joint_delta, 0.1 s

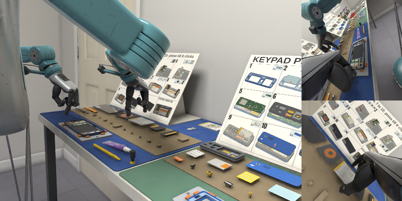R joints 61 15 -79 91 23 -73 65, 511 2 53, 0 0 -100, 98 21 0, 47, tips 16 5 125, 15 89 126, 6 44 75. L joints 17 57 -49 134 37 -54 9, 309 155 41, 0 0 -100, -59 81 0, 0, tips 21 -44 80, 17 -48 124, 6 -44 75. Torso joints 335. Base. Camera 24 -680 252, 61 77 -19, 78 -62 4

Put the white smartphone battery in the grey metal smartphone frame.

R499458515444472459552501t500500500i500500500m500501499 L500500500500500501500500t501500501i500500500m500500500 B500500500
